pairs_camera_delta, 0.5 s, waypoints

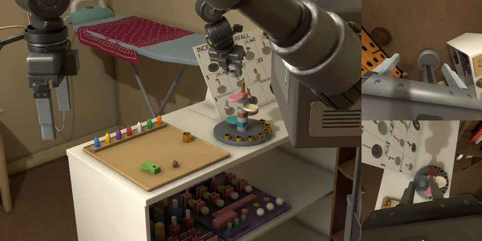R 180 -168 2024, 29 55 78, 88 17 -44, 36. L -207 -6 989, 3 91 40, 2 -40 91, 110. Camera 1688, -3 -91 -40

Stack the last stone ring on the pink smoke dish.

R: position x=+24 y=+3 z=+2 rotation rx=+0.0 ry=-0.1 rz=+0.1 grip=-10 | L: position x=+0 y=+0 z=+0 rotation rx=+0.0 ry=-0.1 rz=+0.0
